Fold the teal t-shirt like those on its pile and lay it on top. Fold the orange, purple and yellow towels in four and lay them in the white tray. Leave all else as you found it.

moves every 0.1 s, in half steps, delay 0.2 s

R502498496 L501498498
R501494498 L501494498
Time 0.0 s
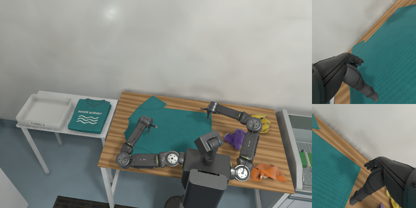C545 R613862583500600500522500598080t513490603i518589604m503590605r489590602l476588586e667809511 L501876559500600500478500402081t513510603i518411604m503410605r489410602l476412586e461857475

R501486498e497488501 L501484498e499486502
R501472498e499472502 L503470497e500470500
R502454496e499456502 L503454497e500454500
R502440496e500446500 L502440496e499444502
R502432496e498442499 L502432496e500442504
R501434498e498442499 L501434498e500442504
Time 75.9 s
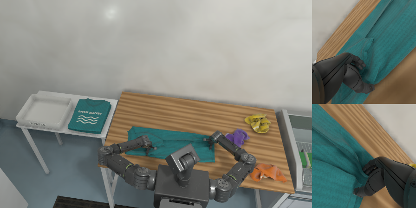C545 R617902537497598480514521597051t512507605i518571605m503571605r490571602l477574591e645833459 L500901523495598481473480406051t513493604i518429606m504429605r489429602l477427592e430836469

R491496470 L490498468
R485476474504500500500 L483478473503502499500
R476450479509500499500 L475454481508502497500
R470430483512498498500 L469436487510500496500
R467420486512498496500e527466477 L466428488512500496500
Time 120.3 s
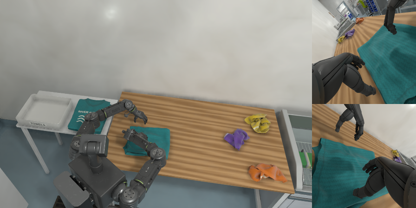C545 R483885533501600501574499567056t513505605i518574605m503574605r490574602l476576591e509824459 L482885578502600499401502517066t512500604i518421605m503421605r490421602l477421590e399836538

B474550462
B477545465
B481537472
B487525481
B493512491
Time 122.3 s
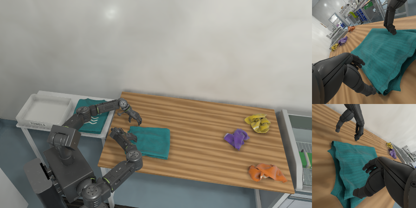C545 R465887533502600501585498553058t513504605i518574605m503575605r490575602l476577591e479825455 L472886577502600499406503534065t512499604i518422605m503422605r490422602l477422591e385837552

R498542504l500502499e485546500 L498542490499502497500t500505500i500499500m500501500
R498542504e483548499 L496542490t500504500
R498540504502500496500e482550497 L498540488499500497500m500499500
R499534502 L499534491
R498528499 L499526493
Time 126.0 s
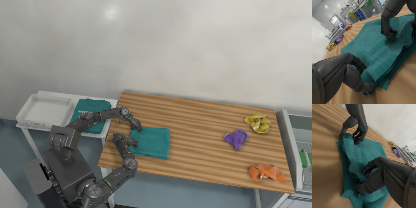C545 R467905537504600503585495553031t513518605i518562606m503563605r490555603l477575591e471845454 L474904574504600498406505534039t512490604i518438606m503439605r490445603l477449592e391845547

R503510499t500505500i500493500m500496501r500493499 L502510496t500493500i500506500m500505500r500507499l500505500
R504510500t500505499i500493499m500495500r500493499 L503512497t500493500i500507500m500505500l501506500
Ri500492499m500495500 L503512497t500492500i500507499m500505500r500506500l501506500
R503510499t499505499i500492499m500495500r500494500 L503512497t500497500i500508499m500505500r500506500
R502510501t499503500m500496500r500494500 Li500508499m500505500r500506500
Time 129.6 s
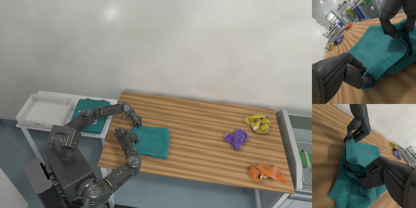C545 R469892538499600499583502556001t513533604i518547606m504546605r489542603l477572592e476838453 L477892573498600501406498535005t515477604i518458606m502460605r490463601l477460592e391839549

L502484496
hold
hold
hold
hold
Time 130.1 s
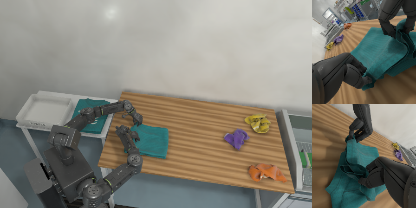C545 R470887538495600497581505558001t513533604i518547606m504546605r489542603l477572592e478833453 L478887573495600502406495535005t515477604i518458606m502460605r490463601l477460592e393836550

hold
R502500496 L500500496
R502500494 L500498494
hold
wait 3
R497512497501502498500 L497510497
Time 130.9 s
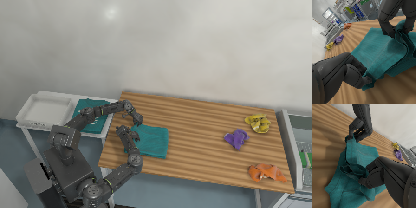C545 R471887537496600497581505558001t513533604i518547606m504546605r489542603l477572592e479833453 L478887573495600502406495535005t515477604i518458606m502460605r490463601l477460592e393836550

R496522498 L497522497499500497500
R496532498502504496500 L494530498
R496534498502504496500 L494532498499500497500
R496536498502504496500 L494532498499500497500e504510495
R496536498503504497500 L497532497500500496500e503506497
R496536498503506497500 L495534496e504510495
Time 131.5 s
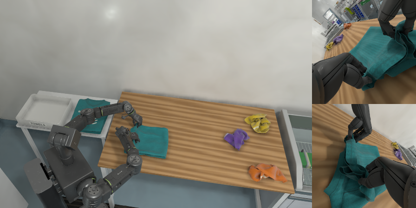C545 R470891537497600498582504556001t513533604i518547606m504546605r489542603l477572592e477835453 L477891573496600501406496535005t515477604i518458606m502460605r490463601l477460592e392838549

R494536498 L494532498500500496500
R494536498502506496500 L494532498
R497534497 L494530498500500496500
R497524497 L497522497499500497500
R499514497503502499500
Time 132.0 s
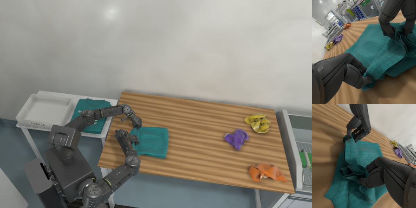C545 R470898538499600499584501554001t513533604i518547606m504547605r489542603l477572592e474839454 L476897573499600501406499535005t515477604i518458606m502460605r490463601l477460592e392841548

hold
hold
hold
L499502497
Rt504530484
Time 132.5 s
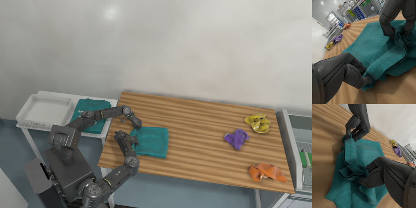C545 R469901538500600500585500552001t513533604i518547606m504547605r489541603l477572592e473840454 L476900573500600500406500535005t515477604i518458606m502460605r490463601l477460592e392842548

R497500497t502518491i499491496m499501499r499507501l500501500
R496500494501500498500t500491500i500513500m499517501r499523502
R494500493t500471501i500528500m499528501r500529501l500503499
R494502493502500496500t500466500i500528499m500526500r499527499
R494502493i500521498r500517498
R494502493502500496500t500489499i500508499r501509498l501501500
R494500493m500502500
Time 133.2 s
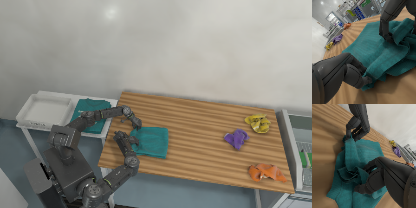C545 R469901537501600501585498552052t513508605i517572606m503573606r488571604l477575591e473841454 L476900573500600500406500535005t515477604i518458606m502460605r490463601l477460592e392842547

R492500492503500497500l500501500
R492500494l500502499
R492502494503500497500
R493502495e499508497
R494502493502500496500e497514497
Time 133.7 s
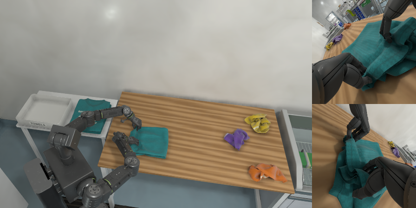C545 R467901537503600502585496552062t513502605i517577606m503577605r489577602l477576591e474841454 L476900573500600500406500535005t515477604i518458606m502460605r490463601l477460592e392842547

R494500493l499503499
R494500493502500496500
R494500493
R492502492502500496500
R494502493
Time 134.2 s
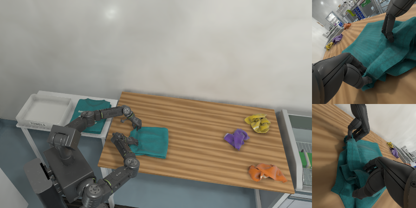C545 R466901536506600503585493552062t513502605i517577606m503577605r489577602l477577591e473843453 L476900573500600500406500535005t515477604i518458606m502460605r490463601l477460592e392842548

R494502493503500497500e501494503
R494500493e502488505
R494500493503500497500e504482506
R494500493
R493500495502500496500
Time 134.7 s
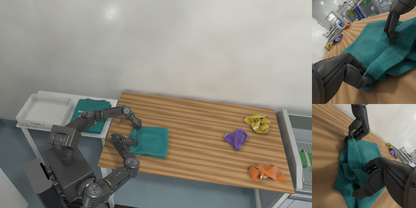C545 R465901535508600505585491552062t513502605i517577606m503577605r489577602l477577591e474843453 L476900573500600500406500535005t515477604i518458606m502460605r490463601l477460592e392842547

hold
hold
R497502497
hold
hold
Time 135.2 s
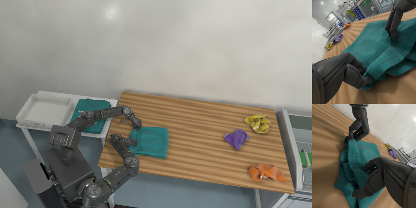C545 R464901535509599506585489552062t513502605i517577606m503577605r489577602l477577591e474841454 L476900573500600500406500535005t515477604i518458606m502460605r490463601l477460592e392843548

hold
hold
R499500497
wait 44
R499504502500498500500
R498508504500494500500
R500512506501492498500e494512498
R500514504501492498500e496516494
R500514504503492499500e496520494
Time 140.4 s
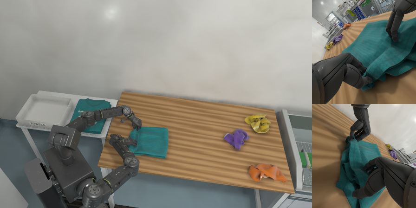C545 R464902535509599506584489554062t513502605i517577606m503577605r489577602l477577591e473841454 L476900573500600500406500535005t515477604i519458606m502460605r490463601l477460592e392843548

R500512506503490499500e496518494
R498514506503490499500e496518494
R500512504501490498500e495516496
R499510502
hold
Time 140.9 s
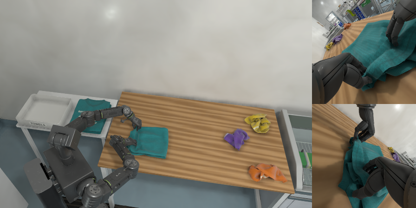C545 R464904537510599507580488559062t513502605i517577606m503577605r489577602l477577591e473845453 L476900573500600500406500535005t515477604i519458606m502460605r490463601l477460592e392842547

Rt500504500i500499500m500499500r500496500l500497501
Rt501508500i500496500m500498500r500495500
R501506498t501513500i500494500m500496500l500497501
Rt501510500r500497500l500498500
Rm500496500r500496500l500497499
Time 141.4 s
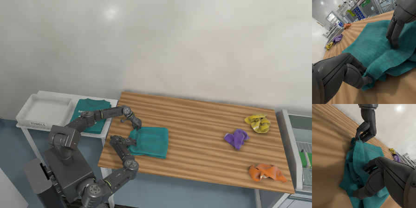C545 R464905537510599507579488561059t512504604i517575605m503576605r489573602l477573592e472847452 L476900573500600500406500535005t515477604i519458606m502460605r490463601l477460592e392842547

Rt501514499i500491500m500492500r500494500l500496499
R503504499t502525495i500485499m501489499l499496499e497508497
R504504502503498499500t503531491i500481497m501487498r500495500l499497499e496514494
R504504502t502526491i500482496m501486498r500492500l500493500e496516494
R504504500503498499500t502518493i500484496m500486498r500490500l500491500e498512495
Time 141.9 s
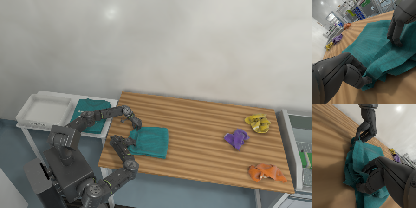C545 R464905538510599507578488561027t514525603i517563605m503567605r489566602l477568592e472847452 L476900573500600500406500535005t515477604i519458606m502460605r490463601l477460592e392843547

R504504500501498498500i500488497m500489499r500490500l500490500
R504504500501498498500t501509496i499487496m500491498r500492500l500492500
R504504500501498498500t501511495i499487496m500492498r500494500l500494500
R504504500t501512494i499486496m500492498r500495500l500496500
R504506500503498499500t501513494m500492498r500495500l500497500
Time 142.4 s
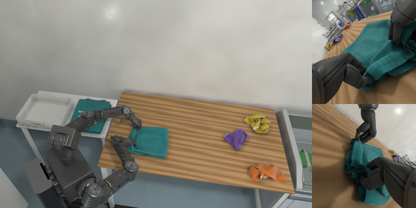C545 R465905538511599509577486562002t515539599i517553604m504554604r489555603l477556592e472849451 L476900573500600500406500535005t515477604i519457606m502460605r490463601l477460592e392842547

R504506500t501514493i500485495m500492498l500497500
R506506500t501515493m500492498r500495499l500497500
R506506500501498498500t501516492i500484494m500491497
R506506502r501496499l500498500
R506506500501498498500i499483494r501496499
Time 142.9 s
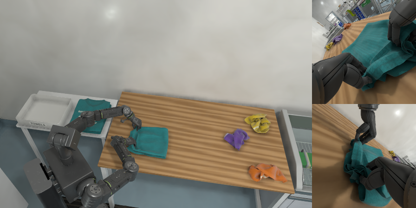C545 R466905539512599510576484563001t515539600i518553605m503552604r489551603l476550592e472849451 L476900573500600500406500535005t515477604i519457606m502460605r490463601l477460592e392842547

R506506500t501517491m501492497
R506506500503498499500l501499500e497510497
R506506500t501518491i499483493m501491497r500497500l501499500e496516494
R506508500l500498500e495516496
R506506500501498498500i499482493
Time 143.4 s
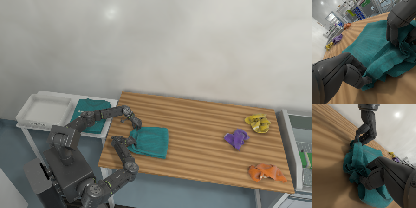C545 R467905540513599511575483564000t515539600i518552605m503550604r490549602l477549592e472850451 L476900573500600500406500535005t515477604i519457606m502460605r490463601l477460592e392842547

R506508500t501519490r500497499
R506508500501498498500m500491497
R506508500
R506508500503498499500i500481493
R506508500t502520489l501499500
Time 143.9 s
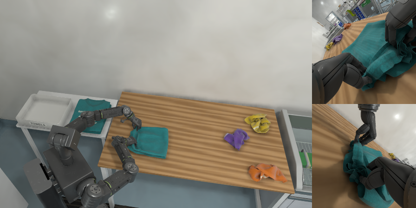C545 R468905541514598512574482565000t515538601i516552606m503549605r489547603l476547592e471852450 L476900573500600500406500535005t515477604i519457606m502460605r490463601l477460592e392843547

R504508500i501481492m501491496
Rr500498500
Rt502521489i502481492l500499500
hold
hold
Rr501498499
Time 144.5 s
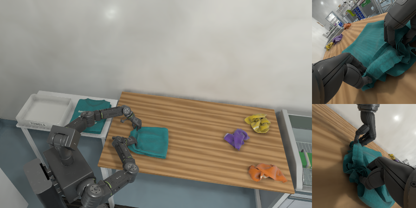C545 R468905541515598513573480565000t515538601i516552606m503549605r489546603l477545592e472852450 L476900573500600500406500535005t515477604i519457606m502460605r490463601l477460592e392843547

Rm501491496
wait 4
R501502498497502503500 L501498498
R501494498495502507500
R501488498492504510500 L501496498
R501482498492504510500 L499494497
R501480498492504510500
R501478498492504510500m501490496 L498490495r500502499
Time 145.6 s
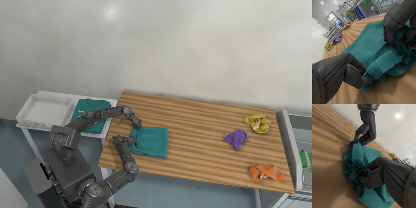C545 R468904541512599511574484565000t515538601i516552606m503549605r490546603l477545592e472851450 L476900573500600500406500535005t515477604i519457606m502460605r490463601l477460592e392842548

R503472497494504510500i500480492r500497499 L500484496
R506466496494504510500t501522488l500499500e511468509 L501474498501500503500
R507462494494504510500e517454511 L501468498
R507458494492504508500r500498500e518444514 L502466496502500505500
R507458494492504508500t502523487m500490495e516446513 L502466496
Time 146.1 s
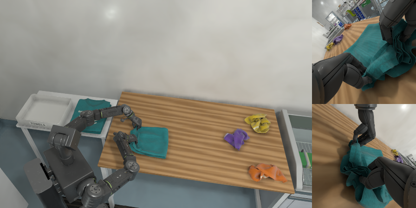C545 R469899541505600505577493563000t515538602i513551605m504548605r490544602l477545592e472848451 L476897573500600500406500535005t515477604i519457606m502460605r490463601l477460592e391841548

R504458495492502510500e513452510 L502464496502500505500
R506458496492502510500e511454509 L502464496
R505460493492502510500e510456508 L502466496502500505500
R504472495e506464507 L502474496
R502484496
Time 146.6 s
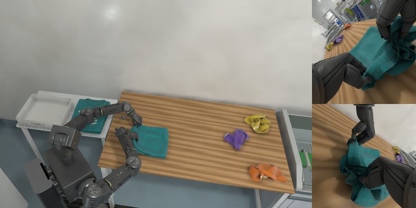C545 R470891540499600499579501562000t514538602i513551606m502548605r489544603l477544592e476838453 L477890573497600501406496535005t515477604i519457606m502460605r490463601l477460592e391837550

hold
hold
hold
hold
hold
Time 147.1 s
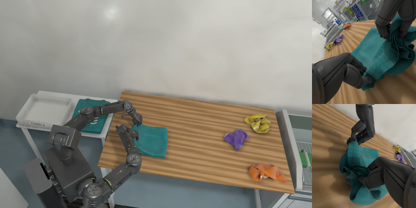C545 R470887540496600497579505561000t514538602i513551606m502548605r489544603l477544592e477834454 L477887573495600502406495535005t515477604i519457606m502460605r490463601l477460592e392836550

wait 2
R505490493500506500500 L503490497500498500500
R511480489500512500500e506478500 L507482499500494500500
R514474486500516500500e509472499 L512474498500492500500
R517470485500516500500e509472499 L513470499500492500500
R515470485500516500500e509466499 L513470499500492500500
R516470487500516500500l500499500e508456501 L513470499500492500500
R512480488 L510480498
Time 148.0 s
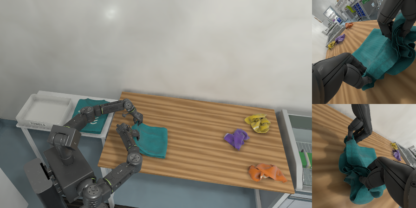C545 R472883539496600497583505555000t514538602i513551606m502548605r489544603l477544592e478830454 L479883573495600501405495532005t514477604i519457606m502460605r490463601l477460592e393834550

L503488497
hold
L499498497
hold
hold
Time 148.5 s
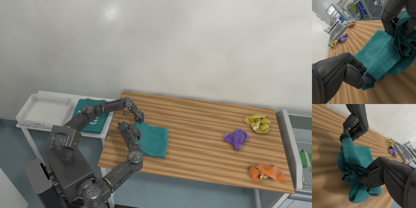C545 R475879537496600497587505550000t514538602i513551606m502548605r489544603l477543592e480825454 L481879573495600501404495528005t514477604i519457606m502460605r490463601l477460592e394832550

hold
R499498497e497494501 L499496497e505488498
R499490497e497486501 L499488497e505480498
R499478497e497474501 L499476497e504470500
R499464497e499466502 L499464497e503462497
R500452496e499454502 L497452497e503456499
R500444496e499448502 L497446497e503450499
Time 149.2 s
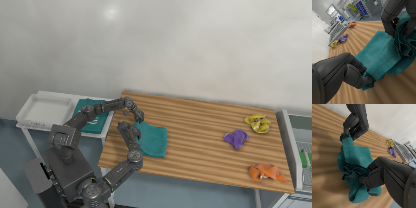C545 R475878537496600497587505550000t514538602i513551606m502548605r489543603l477543592e480823454 L481878573495600501404495528005t514477604i519457606m502460605r490463601l477460592e394830550

R500448496e499448502 L497446497e504450500
R499452497e497454501 L500452496e505452498
R499456497e497456501 L500456496e505454498
R499460497e497458501 L500458496e506456496
R500456496e497454501 L499454497e506452496
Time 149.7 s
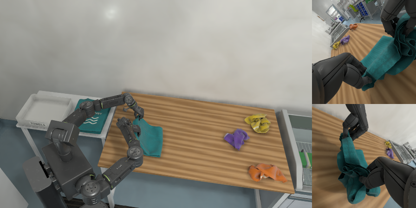C545 R475868537496600497587505550000t514538602i513551606m502548605r489543603l477543592e480814454 L480868573495600501404495528005t514477604i519457606m502460605r490463601l477460592e394821551

R500452496e497448501 L499450497e506448496
R500446496e499444502 L499446497e506444496
R500446496e497444501 L500446496e505446498
R499452497e497450501 L500452496e505450498
R499456497e497454501 L499456497e505454498
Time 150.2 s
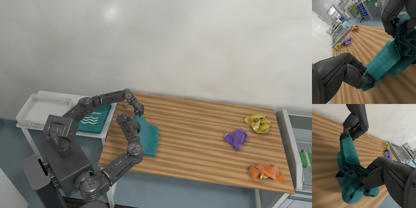C545 R475858537496600497587505550000t514538602i513551606m502548605r489543603l477543592e480804454 L481858573495600501404495528005t514477604i519457606m502460605r490463601l477460592e394811550

R499460497e497458501 L499458497e505456498
R500460496e497458501 L499460497e505458498
R500462496e497460501 L498460495e505458498
R500458496e497456501 L498458495e505456498
R500456496e497454501 L498454495e505454498
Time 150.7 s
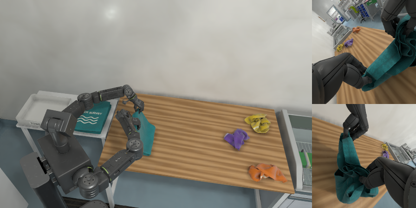C545 R475849537496600497587505550000t514538602i513551606m502548605r489543603l477543592e480795454 L481849573495600501404495528005t514477604i519457606m502460605r490463601l477460592e394802550

R500454496e497452501 L499454497e506452496
R500452496e497450501 L499452497e508450497
R499452497e497450501 L499452497e508450497
R499454497e497452503 L500454496e506450496
R499454497e497452503 L500452496e506450496
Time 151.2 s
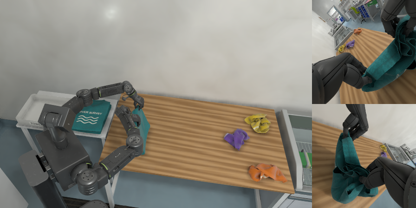C545 R475840537496600497587505550000t514538602i513551606m502548605r489543603l477543592e480786454 L481840573495600501404495528005t514477604i519457606m502460605r490463601l477460592e394793550

R500454496e497452501 L500452496e506450496
R500452496e497450501 L498452495e505450498
R500452496e497450501 L497452497e505450498
R500458496e497452501 L497458497e505452498
R500468496e497460503 L499468497e507458494
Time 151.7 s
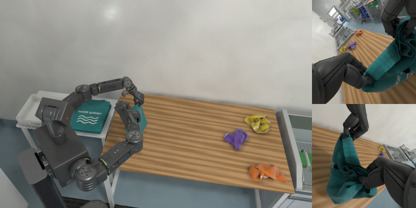C545 R475830537496600497587505550000t514538602i513551606m502548605r489543603l477543592e480776454 L481830573495600501404495528005t514477604i519458606m502460605r490463601l477460592e394783550

Re497472503 L500480496
hold
hold
hold
hold
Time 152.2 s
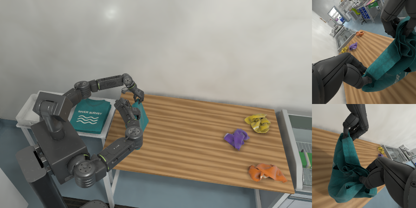C545 R475824537496600497587505550000t514538602i513551606m502548605r489543603l477543592e480769454 L481824573495600501404495528005t514477604i519458606m502460605r490463601l477460592e394776550

hold
R507498479500498500500 L500498480503494499500
R516498461500494500500e532488470 L502500464501488498500
R524498447500490500500e546474458 L503500451500484500500
R526498442500488500500e548460453 L505498446500482500500
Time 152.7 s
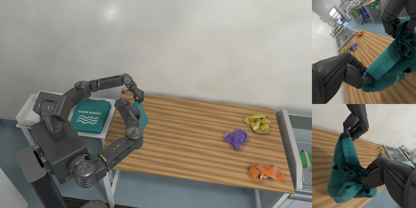C545 R475824537496600497587505550000t514538602i513551606m502548605r489543603l477543592e480769453 L481824573495600501404495528005t514477604i519458606m502460605r490463601l477460592e394776550

R527500440500488500500e544454456 L503498445500480500500
R528500442500490500500e540450456 L503498445500480500500
R528500444499490502500e536454456 L503498447500480500500e494494504
R528498444499490502500i503480492e533460453 L504498448500482500500
R526500442499490502500 L505500446500482500500t503464484
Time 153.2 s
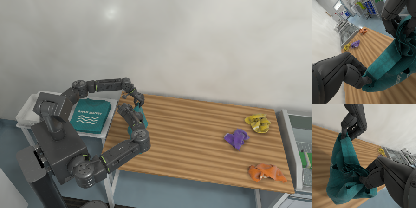C545 R480824526496600498583504556000t514538602i513551606m502548605r489543603l477543592e490762444 L482824563495600501401495515005t514477604i519458606m502460605r490463601l477460592e389777552

R526500442498488499500 L505500446500482500500
R528500444498488499500 L503498445500482500500
R528500444498488499500 L503498445500482500500m502510495e503492497
R528500444500490500500 L503500445500480500500e510492496
R527500446499490502500 L504500443501480498500
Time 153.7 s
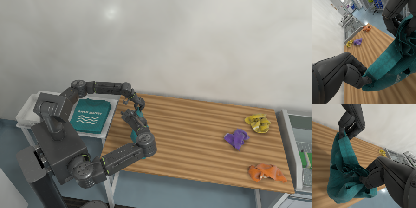C545 R486824516496600497578505562000t514538602i513551606m502548605r489543603l477543592e496757434 L483824553495600500400495503005t513477605i519457606m502460606r489463601l477460592e387777553

R527500446499490502500 L504502443500480500500m501511494
R529500447500488500500 L504500443500482500500
R527500446500488500500 L504500443500482500500
R527500446500488500500e519506434 L504500443500482500500
R527500446498490499500 L504500443500482500500e523500492
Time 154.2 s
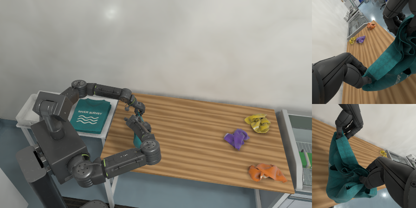C545 R492824505496600497573505568000t514538602i513551606m502548605r489543603l477543592e502756422 L484824542495600500401495489006t513477605i519458606m504460606r489463601l477460592e389776552

R526500448498490499500 L504498443500482500500
R526500448500490500500 L504498443501482498500
R526502448500490500500 L502500444500480500500
R528500449500488500500 L502500442500480500500
R527500451500488500500 L504500443500480500500
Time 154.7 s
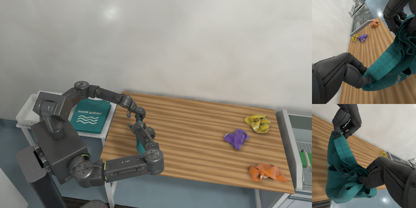C545 R498823495496600496567505574000t515538602i513551606m502548605r489543603l477543592e505756410 L485824531495600499403495476006t513477605i519458606m504460606r489463601l477460592e393777550

R527500451500488500500 L504500443500482500500e537492485
R525500450500490500500 L504500443500482500500e538482486
R525500450498490499500 L503500441500482500500e544474484
R524500452498490499500 L502500442500482500500e544466484
R524500452500490500500 L502500442500482500500e544464482
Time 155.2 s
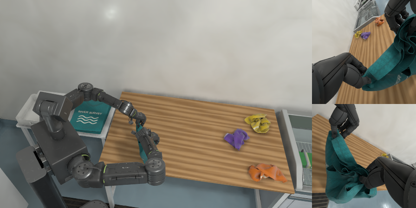C545 R504823485497600496561505579000t515538602i513551606m502548605r489543603l477543592e506756397 L487824519495600498407495463006t512477605i519458606m504460606r489463601l477460592e399777548

R524500452500488500500 L504498443500480500500e549462477
R526500452500488500500 L505500441500480500500e550464473
R523500455500490500500 L503500445500482500500e548462472
R516500468 L502500460500488500500
R507500483500496500500
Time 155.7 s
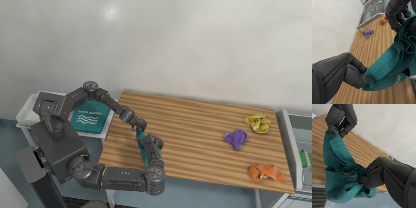C545 R509823476497600496554505584000t515538602i513551606m502548605r489543603l477543592e505755386 L488823508496600498413495451006t512477605i519458606m504460606r489462601l477460592e409771543

R500500494
hold
hold
hold
hold
